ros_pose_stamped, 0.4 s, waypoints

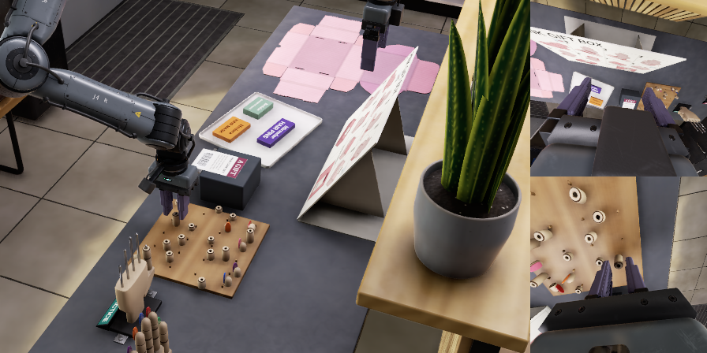R 236 -339 53, 0 1 -100, -100 0 0, 27. L 575 -54 377, 0 0 -100, 0 -100 0, 94. Base. Camera 821 -1441 1163, -25 73 -63, 94 35 3
right_pose: {position: {x: 0.2362, y: -0.3393, z: 0.0532}, orientation: {x: -0.707, y: 0.707, z: 0.001, w: 0.002}}
right_gripper: {position: 0.0267}
left_pose: {position: {x: 0.5751, y: -0.0539, z: 0.3765}, orientation: {x: -1.000, y: 0.000, z: 0.000, w: 0.000}}
left_gripper: {position: 0.0940}
base: {forward: 0.0000, left: 0.0000, turn_left: 0.000}

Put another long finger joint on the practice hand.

right_pose: {position: {x: 0.2362, y: -0.3394, z: 0.0399}, orientation: {x: -0.707, y: 0.707, z: 0.001, w: 0.003}}
right_gripper: {position: 0.0000}
left_pose: {position: {x: 0.5752, y: -0.0540, z: 0.3766}, orientation: {x: -1.000, y: 0.000, z: 0.000, w: 0.000}}
